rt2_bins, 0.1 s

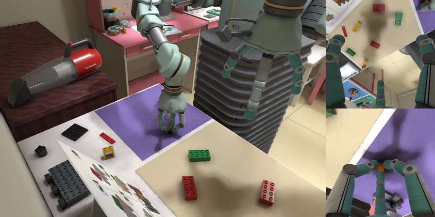R 474 61 23, 0 0 -100, 24 -97 0, 11, tips 0 -14 146, 12 8 146, -11 6 146. L 471 324 321, 0 0 -100, 0 -100 0, 142, tips 0 82 147, 71 -41 147, -71 -41 147. Base. Camera 860 542 577, -47 -64 -61, -82 57 2

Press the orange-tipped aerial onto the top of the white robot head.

0 124 123 139 128 128 135 255 128 128 128 128 128 128 128 128 128 128 128 128 128 128 128 0 128 128 128 128 128 128 128 128 128 128 128 128
